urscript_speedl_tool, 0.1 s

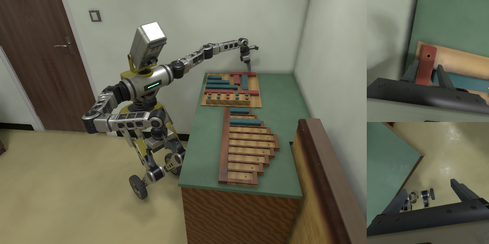R -141 753 763, 0 100 0, -77 0 -64, 110. L 450 799 1714, 31 95 -6, -18 0 -98, 47. Base. Camera 1652, -4 60 80, 100 7 0

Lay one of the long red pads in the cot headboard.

speedl(in_tool([0.000, 0.000, 0.000, 0.00, 0.00, 0.00]), a=5) # right
rq_move(0) # right
speedl(in_tool([-0.009, -0.004, 0.011, 0.00, 0.00, 0.00]), a=5) # left
rq_move(147) # left
set_base([0.000, 0.000, 0.00])
